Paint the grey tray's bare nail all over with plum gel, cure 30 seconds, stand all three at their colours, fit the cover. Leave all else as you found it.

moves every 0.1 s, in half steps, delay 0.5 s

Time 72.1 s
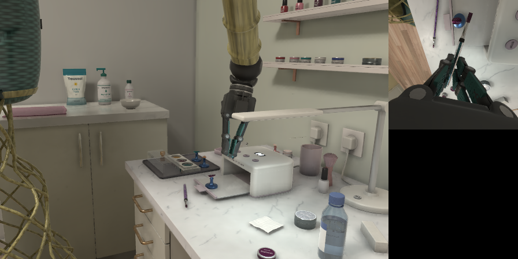C513 R526561463483596478598519511009e502428390

R544502494502434507500
R544502494502434507500
R542502495503434506500
R544504494505434507500
R544504494503436508500
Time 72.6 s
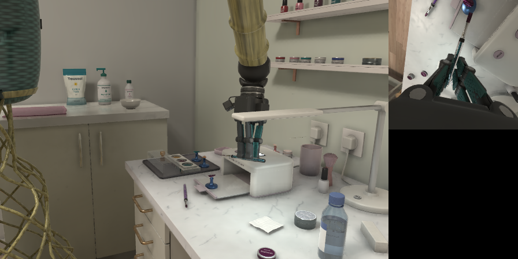C513 R538562460495597477575519564009e502429390

R544506494502436507500
R544510494503436506500
R542524492503438506500
R538540491502446504500
R525562490500464503500
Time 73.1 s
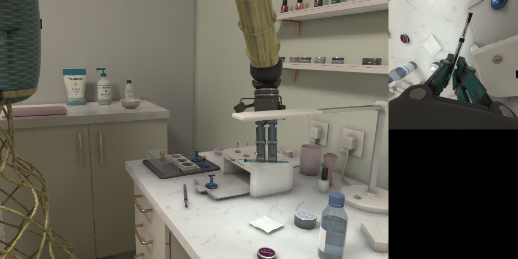C513 R550563458502598479522520595009e503430391

R515578489501482501500
R507582490
R504578490
R500560494
R499544499
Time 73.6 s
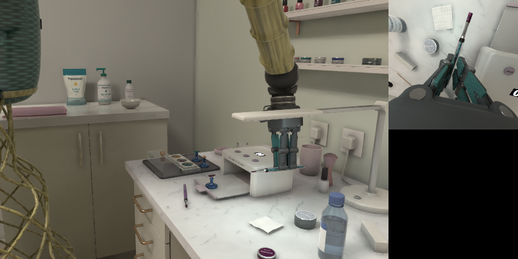C513 R561569456506598483467518593009e504434392

R499528501e502522504
R499520501
R499512499
hold
R499506499
